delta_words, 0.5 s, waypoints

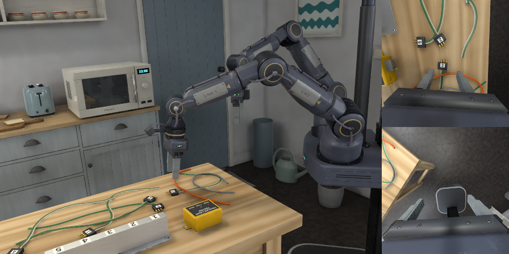R 178 355 1343, 0 100 0, 27 0 96, 110. L -90 445 1027, -13 99 -4, -32 0 95, 56. Camera 522, -2 28 96, 100 7 0

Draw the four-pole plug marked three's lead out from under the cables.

R right 0 tipaway 0 L right 2 down 59 near 9
